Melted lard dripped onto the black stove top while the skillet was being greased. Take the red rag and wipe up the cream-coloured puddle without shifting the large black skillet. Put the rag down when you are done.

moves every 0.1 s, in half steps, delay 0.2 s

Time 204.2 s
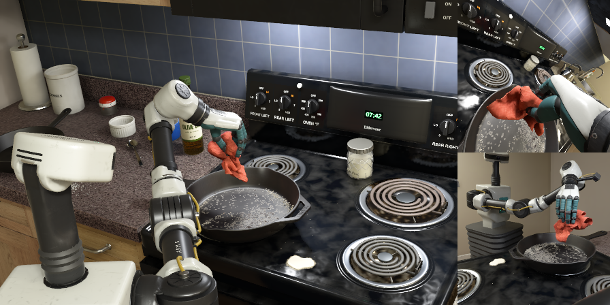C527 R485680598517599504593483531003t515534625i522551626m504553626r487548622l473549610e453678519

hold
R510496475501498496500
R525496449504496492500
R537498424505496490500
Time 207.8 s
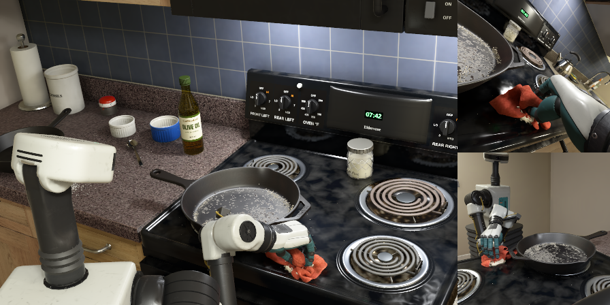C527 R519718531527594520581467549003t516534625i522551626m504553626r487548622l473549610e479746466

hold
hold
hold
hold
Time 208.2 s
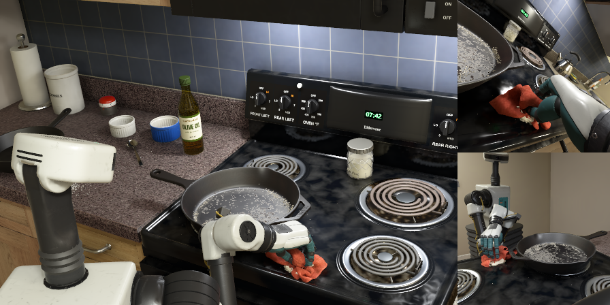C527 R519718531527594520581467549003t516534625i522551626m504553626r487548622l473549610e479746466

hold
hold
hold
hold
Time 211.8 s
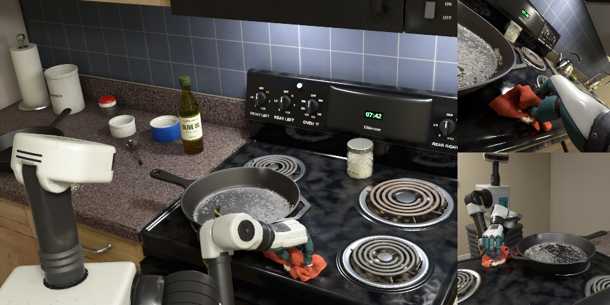C527 R519718532527594520581467549003t516534625i522551626m504553626r487548622l473549610e477746467

R509498490
R502500493
R495500493
R487498498
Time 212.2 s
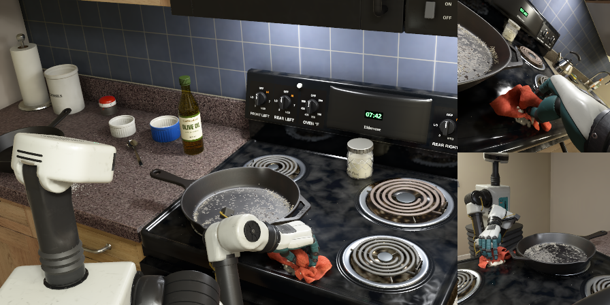C527 R521718531527594520581467549003t516534625i522551626m504553626r487548622l473549610e483746465

R480498505
R478500510
R481500513
R488498513
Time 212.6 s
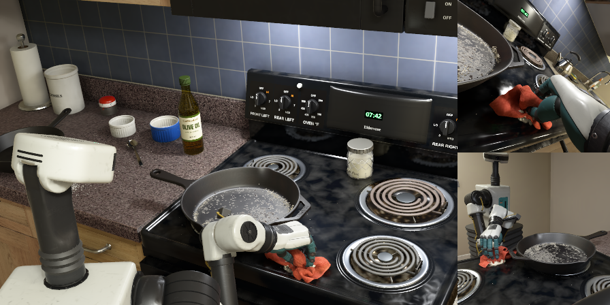C527 R519718531527594520581467549003t516534625i522551626m504553626r487548622l473549610e480746466

R494500513
R505500507
R513500502
R521500495
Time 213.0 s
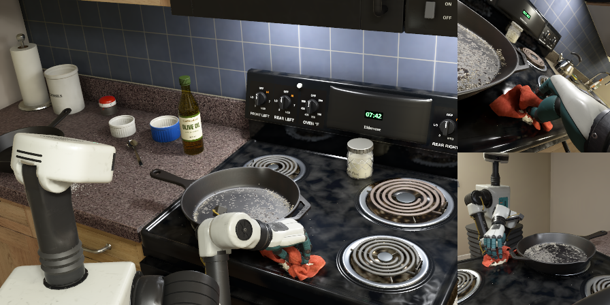C527 R517718534527594520581467549003t516534625i522551626m504553626r487548622l473549610e475746468

R524498490
R521500482
R512500481
R500498483
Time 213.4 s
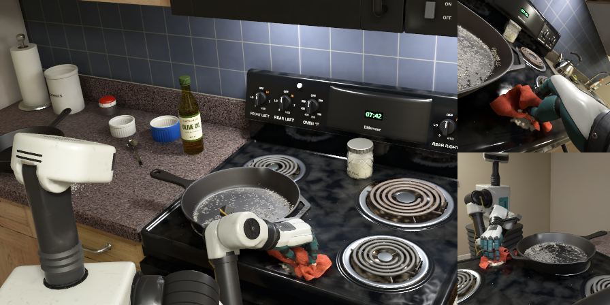C527 R522718533527594520581467549003t516534625i522551626m504553626r487548622l473549610e483745466

R490498489
R478500497
R470500506
R469500515
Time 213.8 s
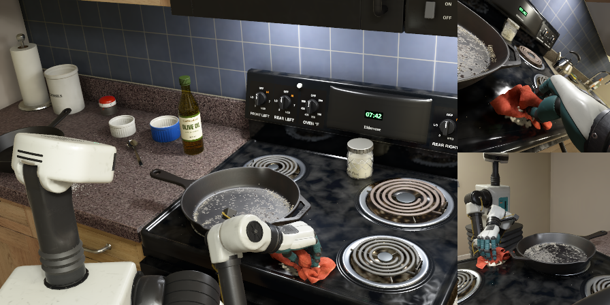C527 R522718530527594520581467549003t516534625i522551626m504553626r487548622l473549610e486746464

R473498520
R484500522
R496500520
R511500513
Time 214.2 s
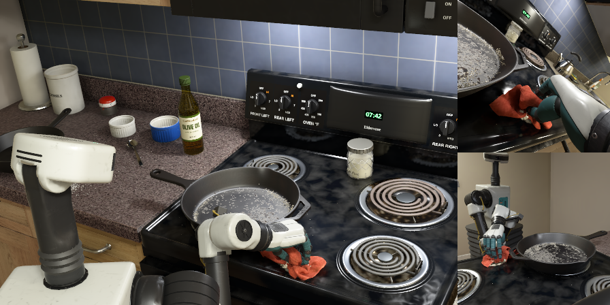C527 R517718534527594520581467549003t516534625i522551626m504553626r487548622l473549610e475746468

R523500505
R532500493
R533498484
R526498476
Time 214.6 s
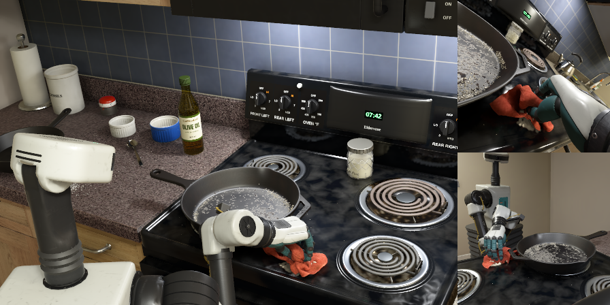C527 R520719536527594520581467549003t516534625i522551626m504553626r487548622l473549610e478745469

R516500473
R500500475
R483498482
R468498494
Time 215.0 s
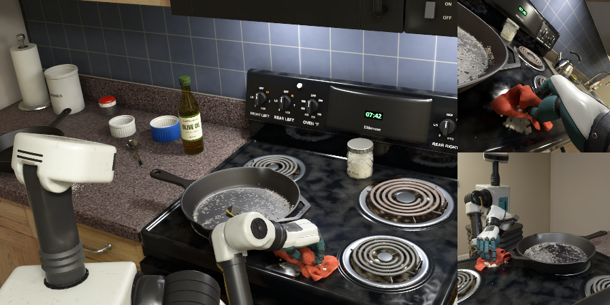C527 R525718532527594520581467549003t516534625i522551626m504553626r487548622l473549610e490745464

R463500504
R474500505
hold
hold
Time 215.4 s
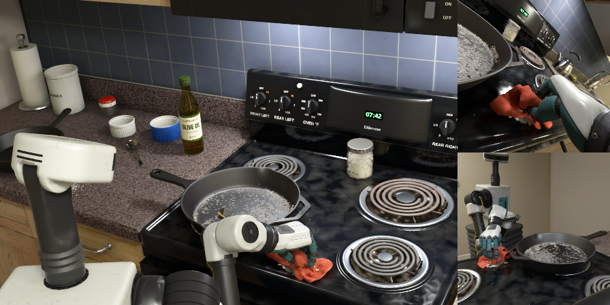C527 R519719531527594520581467549003t516534625i522551626m504553626r487548622l473549610e481746465

hold
hold
hold
hold
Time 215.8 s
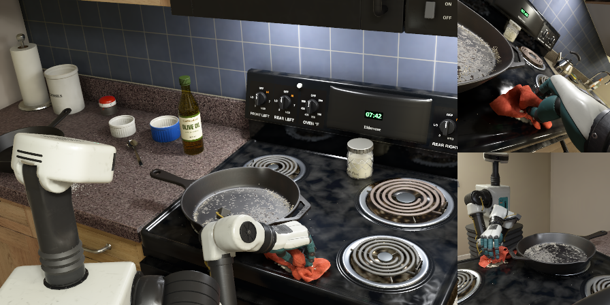C527 R519718531527594520581467549003t516534625i522551626m504553626r487548622l473549610e479746466

hold
hold
hold
hold
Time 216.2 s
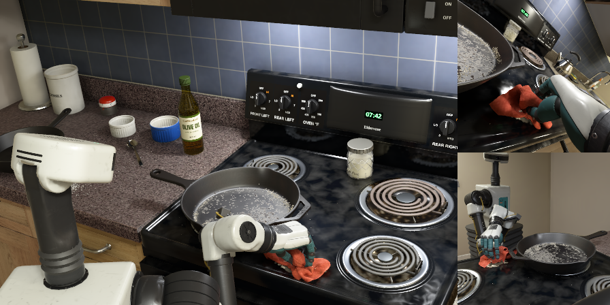C527 R519718531527594520581467549003t516534625i522551626m504553626r487548622l473549610e479746466

hold
hold
hold
hold
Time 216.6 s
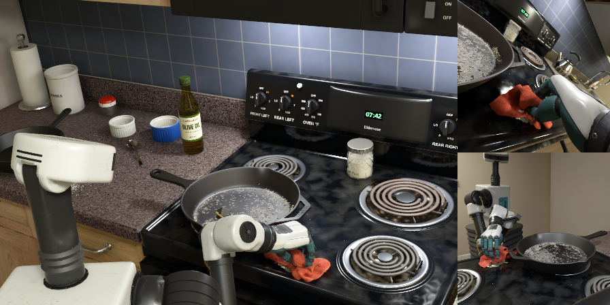C527 R519718531527594520581467549003t516534625i522551626m504553626r487548622l473549610e479746466

hold
hold
hold
hold
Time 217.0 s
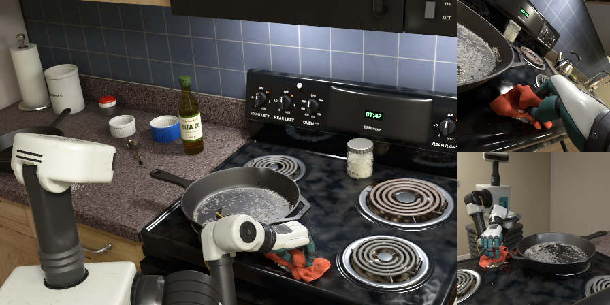C527 R519718531527594520581467549003t516534625i522551626m504553626r487548622l473549610e479746466

hold
hold
hold
hold
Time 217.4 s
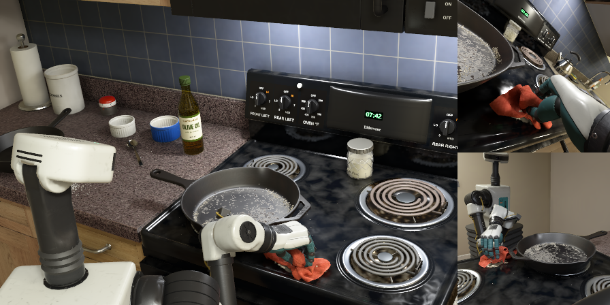C527 R519718531527594520581467549003t516534625i522551626m504553626r487548622l473549610e479746466

hold
hold
hold
hold
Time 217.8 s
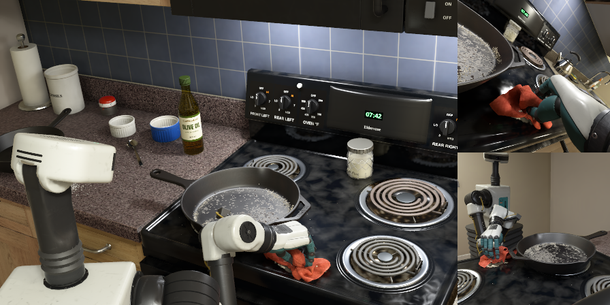C527 R519718531527594520581467549003t516534625i522551626m504553626r487548622l473549610e479746466

hold
hold
hold
hold
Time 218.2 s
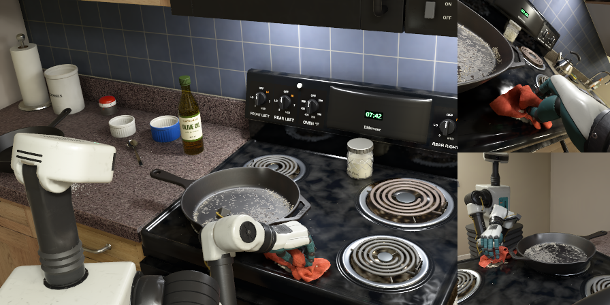C527 R519718531527594520581467549003t516534625i522551626m504553626r487548622l473549610e479746466

hold
hold
R497476499501500497500
R500452500502500495500
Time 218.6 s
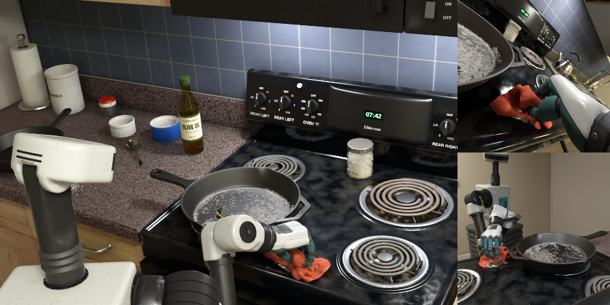C527 R519718531527594520581467549003t516534625i522551626m504553626r487548622l473549610e479746466

R513432506504498492500
R529432511504498492500
R549468519503498497500
R557514523501498502500
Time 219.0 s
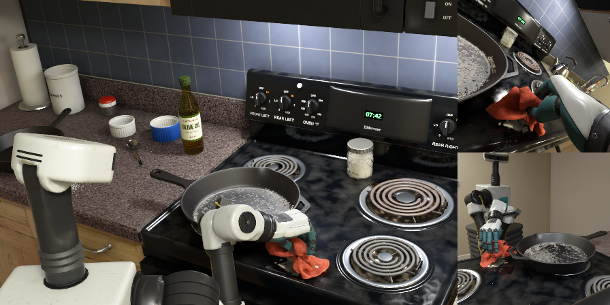C527 R521709532530593522579463549003t516534625i522551626m504553626r487548622l473549610e480743472

R541544513498500507500
R515548506496502508500
R498542501498504505500
R495530498
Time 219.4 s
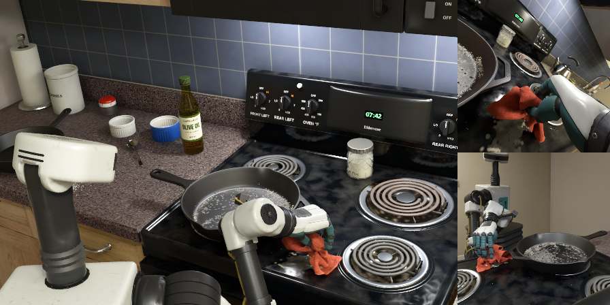C527 R531713536528594521580465549003t516534625i522551626m504553626r487548622l473549610e499740468

R499514492500500500500
R506502485
R501500485
R492500490
